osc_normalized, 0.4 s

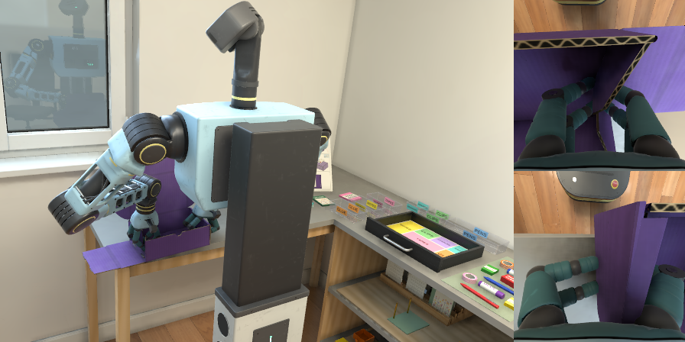R 400 -69 791, -6 18 -98, -4 98 18, 6, tips 19 -7 106, 19 16 108, -19 16 109, -19 -7 105. L 402 136 804, 15 0 -99, 0 100 0, 0, tips 18 2 130, 19 -12 130, -19 -6 129, -19 9 129. Base. Camera -884 557 1542, 79 -52 -32, -52 -85 9

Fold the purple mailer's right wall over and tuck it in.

[0.001, 0.001, -0.074, 0.132, -0.043, -0.018, 1.00, 0.000, -0.014, 0.019, 0.000, 0.007, 0.007, 0.000, 0.000, 0.000, 0.000, -0.013, 0.010, -0.002, -0.001, 0.000, 0.000, 0.000, 0.000, 1.00, 0.000, 0.000, 0.000, 0.000, 0.000, 0.000, 0.000, 0.000, 0.000, 0.000, 0.000, 0.000, 0.000, 0.000, 0.000]
